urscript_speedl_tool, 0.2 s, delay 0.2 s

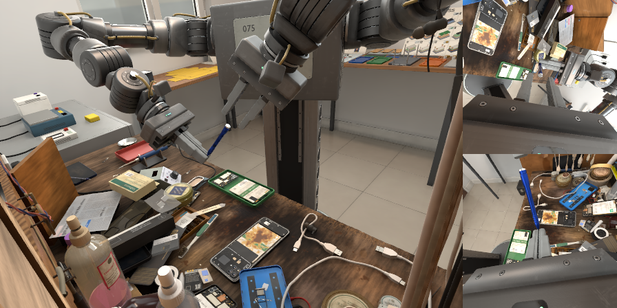R -91 265 506, 68 64 -35, -46 0 -89, 1. L -9 168 462, -57 77 30, -68 -64 36, 28. Base. Camera 425, -5 47 88, 99 11 0

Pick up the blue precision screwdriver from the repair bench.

speedl(in_tool([0.000, 0.000, 0.000, 0.00, 0.00, 0.00]), a=5) # right
rq_move(255) # right
speedl(in_tool([-0.003, -0.003, 0.031, 0.00, 0.00, 0.00]), a=5) # left
rq_move(190) # left
set_base([0.000, 0.000, 0.00])
